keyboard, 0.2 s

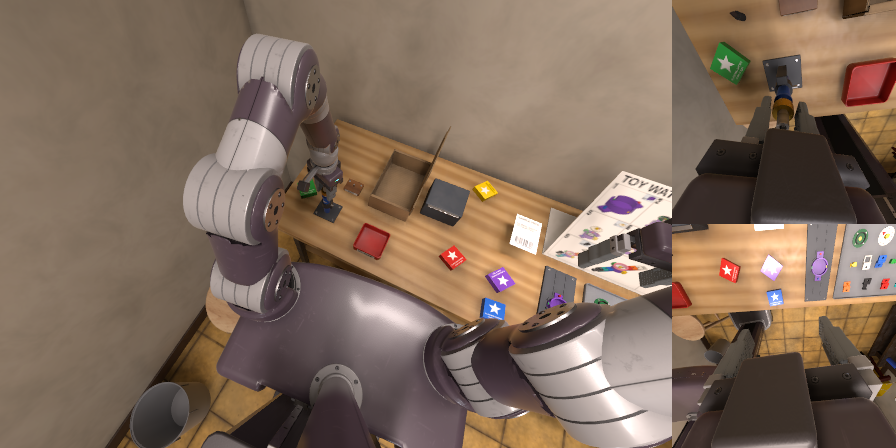R 510 479 138, 0 100 0, 94 0 -35, 94. L -31 694 441, 0 100 -1, 69 0 -72, 36. Base. Head 20 64. Camera 1631, 0 90 43, 100 0 0

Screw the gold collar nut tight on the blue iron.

L> q26
